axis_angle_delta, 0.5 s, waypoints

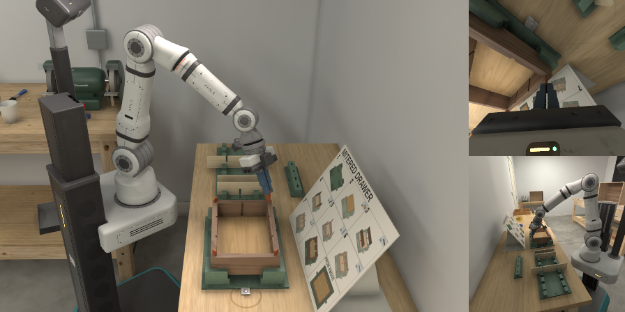R 283 -435 970, 6 -42 -91, 99 14 0, 3. Camera -509 -1266 1717, 55 68 -48, 78 -62 1

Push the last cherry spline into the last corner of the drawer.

position: 0.0 0.0 -3.3; rotation: 0.91 0.41 0.01 0.9; gripper: 0.0
